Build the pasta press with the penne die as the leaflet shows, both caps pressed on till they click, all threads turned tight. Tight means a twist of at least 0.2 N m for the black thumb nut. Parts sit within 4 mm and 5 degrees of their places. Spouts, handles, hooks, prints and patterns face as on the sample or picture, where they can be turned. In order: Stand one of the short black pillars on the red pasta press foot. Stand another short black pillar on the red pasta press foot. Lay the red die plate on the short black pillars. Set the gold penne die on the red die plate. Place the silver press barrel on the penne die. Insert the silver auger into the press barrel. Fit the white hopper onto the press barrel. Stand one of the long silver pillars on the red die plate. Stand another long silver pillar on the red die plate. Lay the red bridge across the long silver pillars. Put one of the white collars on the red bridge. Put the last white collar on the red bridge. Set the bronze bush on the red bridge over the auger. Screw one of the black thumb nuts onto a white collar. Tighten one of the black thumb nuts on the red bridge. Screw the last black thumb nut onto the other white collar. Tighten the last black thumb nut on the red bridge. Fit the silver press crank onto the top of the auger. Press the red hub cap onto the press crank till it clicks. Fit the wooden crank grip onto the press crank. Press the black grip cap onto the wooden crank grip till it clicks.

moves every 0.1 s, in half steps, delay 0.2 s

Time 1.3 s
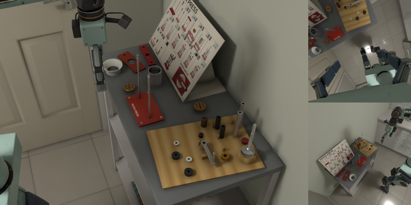C544 R460673454500600500515500401138e384602410

hold
B503502502
B512508508
B524516516
B535523524
B543529529
B548533532
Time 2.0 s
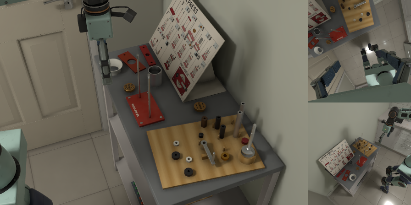C544 R464672462500600500519500402138e388602414

B549534533
B547532532
B543529530
B536524525
B526517518
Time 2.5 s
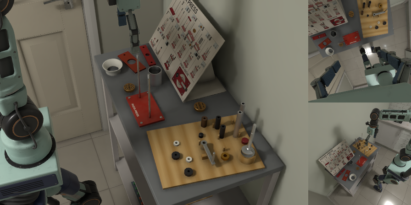C544 R479673495500600500530500405138e408602438

B514509510
hold
hold
hold
hold
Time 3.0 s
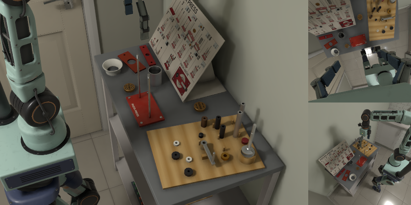C544 R483673508500600500535500406138e417602450

hold
hold
R516516495499506496460
R536536489498516494460
R557556484498524489460
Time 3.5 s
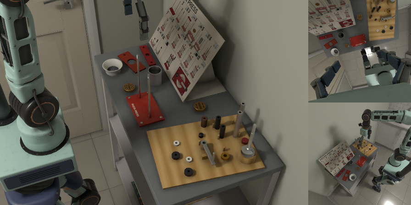C544 R483673508500600500534500406138e417602449

R571568480497528485460
R574574478499530484460
R576576477499532484460
R577576476498532482460
R577576476498532482464
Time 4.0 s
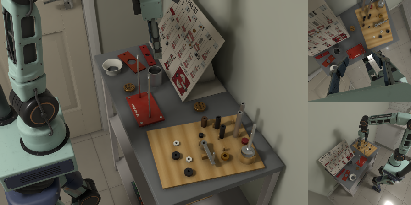C544 R500690503511599497510495401077e422603453

R578576477498532482500
R578574477498532482500
R577576478498532482500
R576576477498532482500
R577574478498532482500
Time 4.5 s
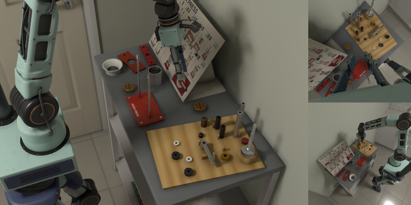C544 R521711496523597488479493402034e435606461

R577574478498532482500
R576576477498532482500
R574574478498532482500
R566566480497530485500
R555556485498524487500
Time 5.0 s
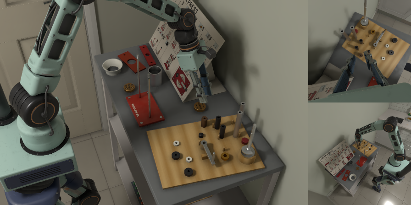C544 R541732489531592477449496414034e451616474

R537544490499514491500
R520534494501506494500
R511520498501502497500
R503512498
hold
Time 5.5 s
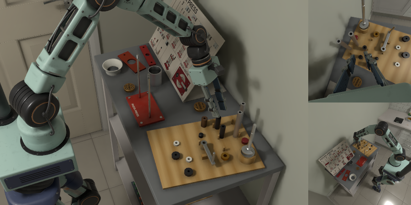C544 R552745486534589471436500423034e461628484

hold
hold
hold
R502516499
R502534499501502497500
R502546499
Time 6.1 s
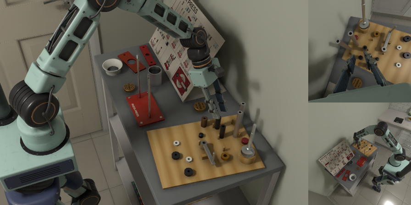C544 R552746486535589471436499423034e462629485

R500546500
R500538500
R500526500
R500514500
hold
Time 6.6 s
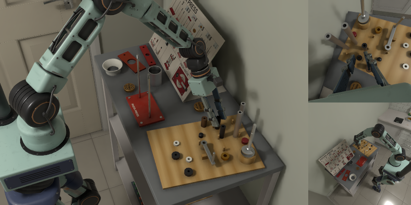C544 R552756485535589471436500423034e465634489

hold
R498500501500500500474
hold
R500500500
hold
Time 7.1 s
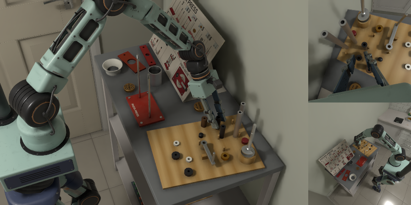C544 R552758485535589471436500423033e465635490

hold
hold
hold
hold
R500480500
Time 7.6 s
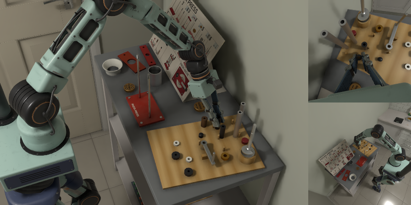C544 R552758485535589471436500423016e465635490

R498456501
R492430505
R479416512
R456418524
R434432534
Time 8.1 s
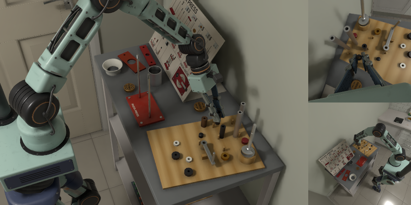C544 R552749486536589471436501423016e462630487

R423440543
R420446546
R420448546
R419448544
R417448545
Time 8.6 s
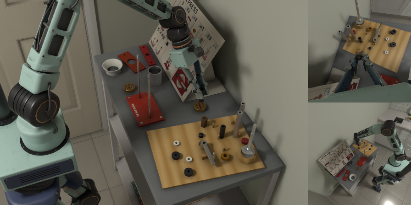C544 R534730496536589471436501423016e445618483

R422448544
R420448546
R420448546
R420448546
R420446546
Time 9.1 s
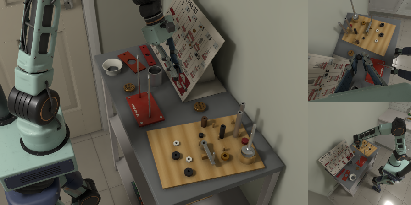C544 R512716508536589471436501423016e430610477

R418446547
R420450546
R428456543
R438468536
R460496524
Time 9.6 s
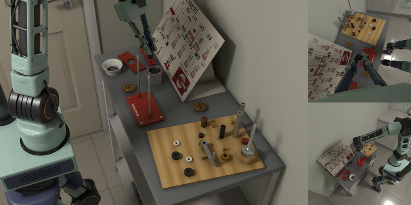C544 R490701521536589471436501423016e422607472

R483520511
R497524502500500500500
R500514500
hold
hold
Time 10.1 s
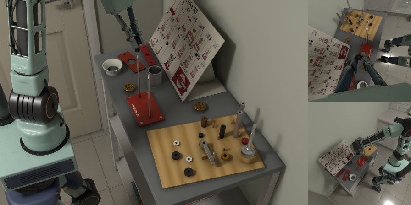C544 R481700526536589470436500423016e420607473

hold
R500502500
R500508500
R500512500
R500512500
R500510500
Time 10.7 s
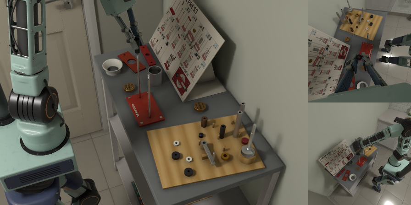C544 R481702526536589471436500423016e420607473

R500510500
R500512500
R500512500
R500510500
R500510500
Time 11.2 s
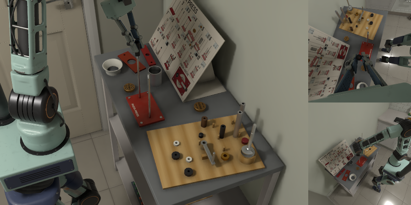C544 R481705526536589471436500423016e420607475

R500512500
R500512500
R500512500
R500510500
R500500500
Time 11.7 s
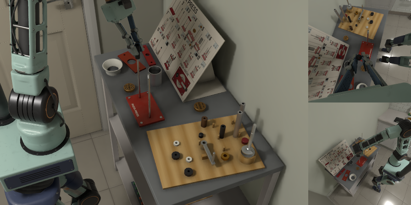C544 R481708526536589471436500423016e421608476

hold
hold
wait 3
R499500498
R501498497
R501498497
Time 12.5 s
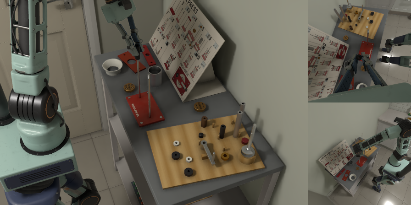C544 R481708526536589471436500423016e421608476

R501502497
R499506498
R499508498
hold
R500500500
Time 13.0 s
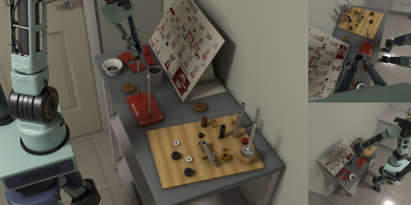C544 R481708526536589471436501423016e420608475

hold
hold
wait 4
R500498500
hold
R500504500
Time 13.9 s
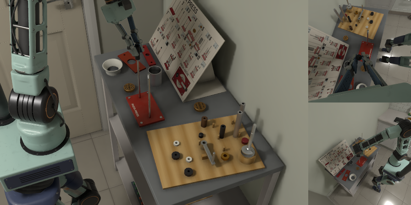C544 R481708526536589471436500423016e421608476

R500508500
R500500500
hold
hold
hold
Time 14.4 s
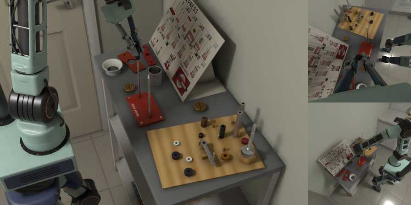C544 R481708526536589471436500423016e420608476

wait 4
R499498503
R499500503
R501504502
R500508500
R500508500
R500500500
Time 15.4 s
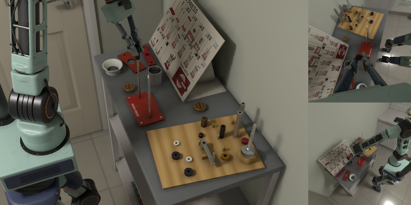C544 R481708526536589471436500423016e421608476

hold
hold
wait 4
R502498499
hold
R502504499
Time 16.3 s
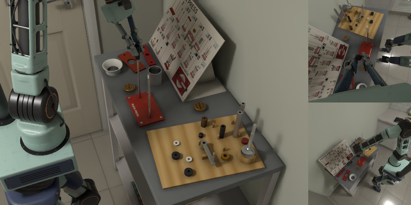C544 R481708526536589471436500423016e421608476

R500508500
R500508500
hold
R500502500
hold
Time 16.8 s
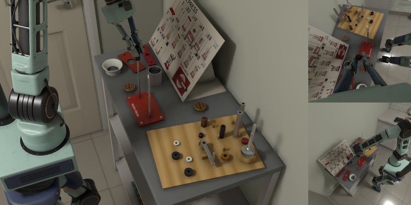C544 R481709526536589471436500423016e421608476

hold
R500518500
R500540500
R500562500
R500576500
R500582500
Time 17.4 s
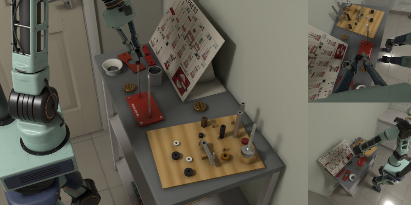C544 R481715526536589470436500423016e421609478

R500584500
R500582500
R500584500
R498582501
R498578501
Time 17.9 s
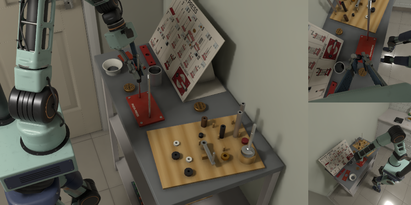C544 R481738526536588470436500424016e424615490

R500566500
R500552500
R499534498
R500520500501500502511
R500508500
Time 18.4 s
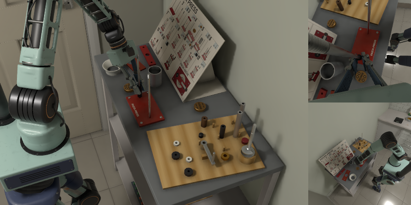C544 R481756526536589470436500423016e426624502

hold
hold
hold
hold
R488488510
R474472522500500500507
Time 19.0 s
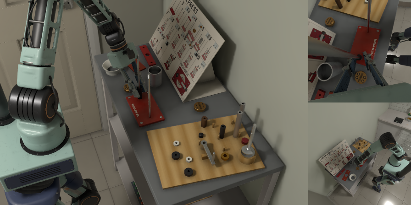C544 R481758526535589471436500423027e427625503

R460452531
R458432535
R475412521
R498398501499498498500
R512394492
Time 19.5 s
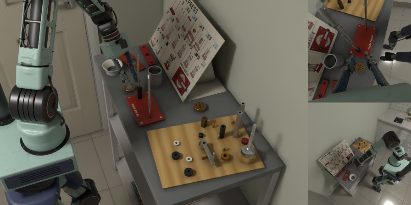C544 R474748532535589471436501423035e422621499

R513392491
R513392491498500501500
R515392490
R527404480498498501500
R546422468499496498500
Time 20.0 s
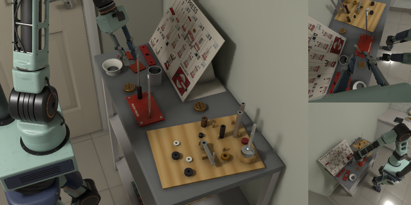C544 R475719532536589472437501422035e420611482

R567462453499492498500
R580504443498490501500
R587526440498490501500
R587530440499490498500
R586532438499490498500
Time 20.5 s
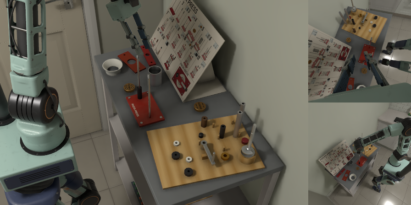C544 R489704521537589474442500419035e421606471

R586532438500490500500
R586530441500490500500
R584530442502488499500
R585532440502488499500
R585530440499490498500
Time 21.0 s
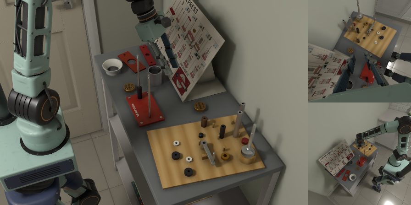C544 R513712505539589477449499414034e428607470

R587530440499490498500
R586530441500490500500
R587530440502488499500
R584534442502488499500
R574542449499490498500
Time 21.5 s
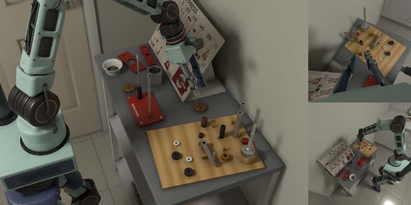C544 R536721488541589480458499409034e440611472

R564552455499492498500
R542566473
R519572490502498499500
R504562499
R500544500
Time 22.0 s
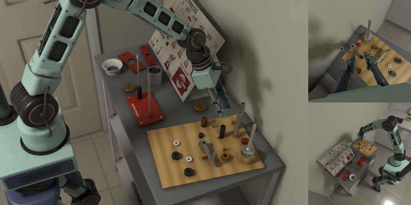C544 R554734475542589484466499406035e456618472

R498524501
R498514501
hold
hold
hold
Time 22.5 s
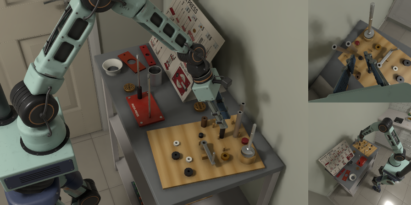C544 R555745474543589484466500406034e461623475

R501518502
R501536502
R501548502
R500546500
R499540498
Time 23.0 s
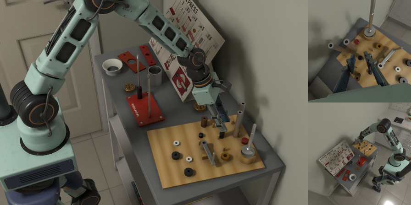C544 R555750475543589484466500406035e463625477

R500530500
R500516500
hold
hold
R500500500500500500474
